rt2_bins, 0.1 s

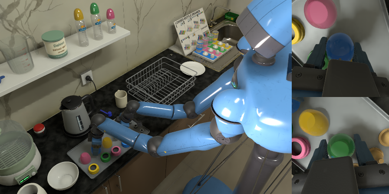R 655 99 41, 40 26 -88, 54 -84 0, 56. L 699 246 39, 17 10 -98, 53 -85 0, 56. Base. Camera 76 864 1152, 33 -67 -66, -90 -44 -1

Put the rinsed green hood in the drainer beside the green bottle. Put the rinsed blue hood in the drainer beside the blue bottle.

0 131 116 140 128 128 123 137 127 119 143 128 128 121 136 128 128 128
